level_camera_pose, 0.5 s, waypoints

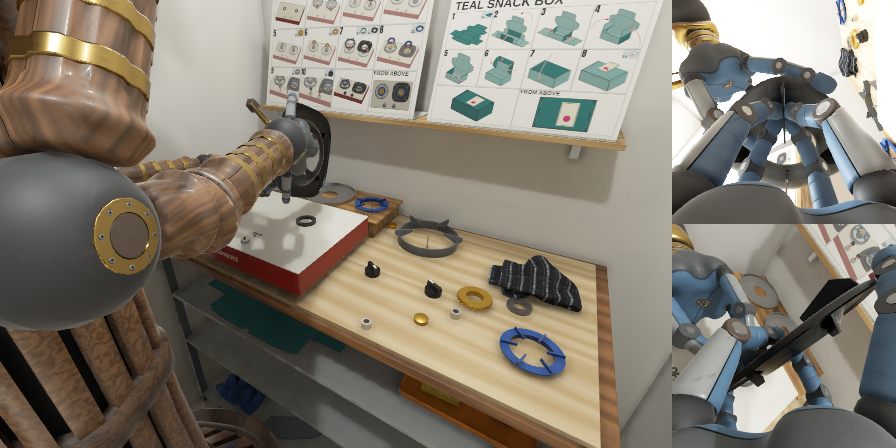R -121 234 856, -10 30 95, 99 12 7, 6, tips 0 -12 175, 126 0 172, -1 14 176, -131 -2 169. L -148 295 834, 86 -9 -51, -11 93 -35, 2, tips 0 11 177, 10 -1 178, 0 -10 178, -10 1 178. Base. Camera 1362, -1 47 88, 100 1 0
R470559464490530595599512507006t500500500i500500500m500500500r500500500 L463574459586491449489593465002t500500500i500500500m500500500r500500500 B500500500

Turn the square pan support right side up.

R470558464490530595599511507044t500485504i519500487m502520503r485503489 L463574459586491449489593465000t500465471i451503451m499549452r548497452
